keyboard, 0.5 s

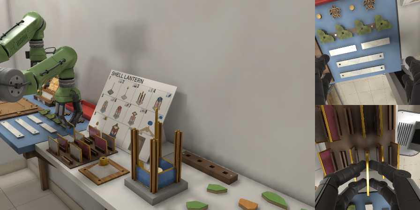R -337 451 1176, 0 100 0, -79 0 -61, 0, tips 18 -8 147, 18 8 147, -18 8 147, -18 -8 147. L -520 338 1403, 0 100 0, 47 0 -88, 126, tips 18 74 147, 18 -74 147, -18 -74 147, -18 74 147. Base. Camera 561, 0 30 95, 100 -1 0

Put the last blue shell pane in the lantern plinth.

R> d50 r53 s39 e19 thumb 0 1 -1 index 0 -2 -1 middle 0 -2 -1 ring 0 2 -1
